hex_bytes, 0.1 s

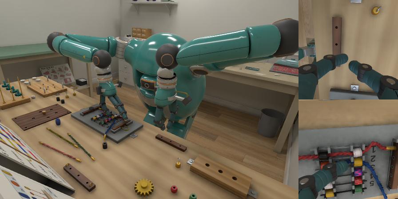R -152 400 706, 11 99 -9, 79 -14 -60, 85, tips 0 -9 143, 12 82 143, -12 103 128. L 67 340 540, 4 100 6, -61 7 -79, 48, tips 0 9 145, 12 -9 146, -12 -103 128. Base. Camera 434, 2 42 91, 100 -4 0

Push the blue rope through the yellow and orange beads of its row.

8007F97DB8008008005188008008008008008008008008008008008008008008009DB800800800800800800800800800800800800
